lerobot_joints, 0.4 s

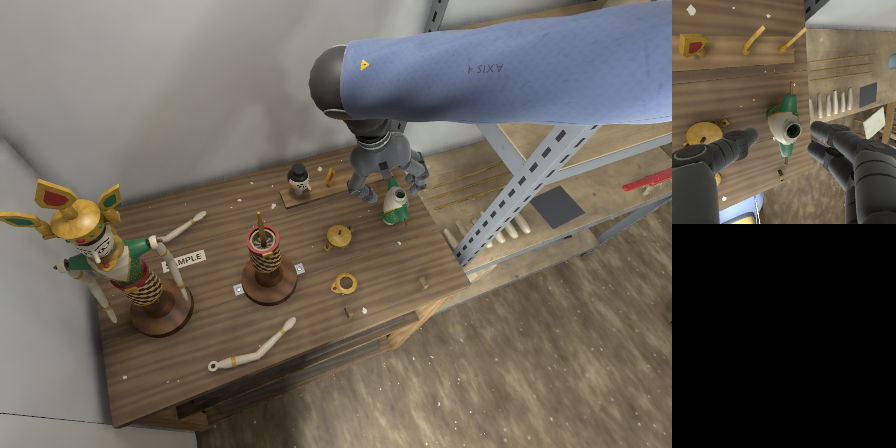R joints 110 11 -141 74 -71 23 -117, 913 -251 134, -5 -37 -93, -12 -92 37, 66, tips 0 -45 176, 15 43 178, -15 43 178. Torso joints 628. Base. Camera 528 70 801, 44 -23 -87, -33 -94 9
{"j1.pos": 110.5, "j2.pos": 10.8, "j3.pos": -141.0, "j4.pos": 74.0, "j5.pos": -71.4, "j6.pos": 22.8, "j7.pos": -117.1, "grip.pos": 43, "thumb_x.pos": 0.0, "thumb_y.pos": -44.7, "thumb_z.pos": 176.3, "index_x.pos": 15.2, "index_y.pos": 43.4, "index_z.pos": 177.7, "middle_x.pos": -15.2, "middle_y.pos": 43.2, "middle_z.pos": 177.9, "t1.pos": 627.6, "forward.pos": 0.0, "left.pos": 0.0, "turn_left.pos": 0.0}

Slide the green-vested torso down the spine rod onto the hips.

{"j1.pos": 109.5, "j2.pos": 11.5, "j3.pos": -139.2, "j4.pos": 73.3, "j5.pos": -72.9, "j6.pos": 21.6, "j7.pos": -118.1, "grip.pos": 43, "thumb_x.pos": 0.0, "thumb_y.pos": -45.0, "thumb_z.pos": 176.3, "index_x.pos": 15.2, "index_y.pos": 44.4, "index_z.pos": 177.7, "middle_x.pos": -15.2, "middle_y.pos": 43.3, "middle_z.pos": 178.0, "t1.pos": 627.5, "forward.pos": 0.0, "left.pos": 0.0, "turn_left.pos": 0.0}
